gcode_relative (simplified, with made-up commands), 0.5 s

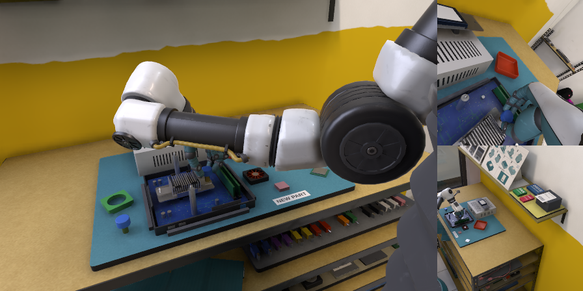R 417 -358 67, 0 -1 -100, -53 -85 0, 17, tips 14 29 124, 23 61 125, 6 61 125, -10 40 64, -22 39 58. Base. Camera 233 118 356, 28 -86 -42, -96 -27 -7

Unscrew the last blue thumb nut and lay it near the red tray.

G91 G1 X0.7 Y0.1 Z-0.5 A0.5 B-0.1 C34.2 S0.9
M100 (thumb) 0.6 4.2 -2.2
M100 (index) -0.1 -2.2 -1.1
M100 (middle) 0.0 -2.1 -0.8
M100 (ring) 0.1 -0.1 -4.6
M100 (little) 0.5 0.6 -4.3
